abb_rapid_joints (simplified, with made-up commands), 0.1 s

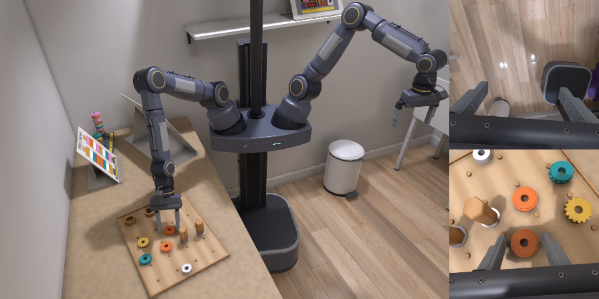R joints 38 47 4 101 -8 -3 147, 512 -413 830, 50 0 -87, 0 -100 0, 56. L joints 31 13 -2 83 -17 73 -29, 388 498 1120, 0 0 -100, 0 -100 0, 110. Torso joints 588. Base. Camera 1331 -228 1730, -82 4 -57, 8 100 -5
T_ROB_R: MoveAbsJ [37.9,47.3,3.8,100.5,-8.4,-3.2,147.1], v10, fine, tool0;
T_ROB_R: g_MoveTo 55.8;
T_ROB_L: MoveAbsJ [30.7,13.2,-2.3,83.3,-16.9,73.1,-29.5], v10, fine, tool0;
T_ROB_L: g_MoveTo 110.0;
Set_torso [587.7];
Set_base [0.0,0.0,0.0];

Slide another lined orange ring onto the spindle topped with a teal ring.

T_ROB_R: MoveAbsJ [38.0,47.5,3.9,100.3,-8.4,-3.1,147.0], v20, fine, tool0;
T_ROB_R: g_MoveTo 15.8;
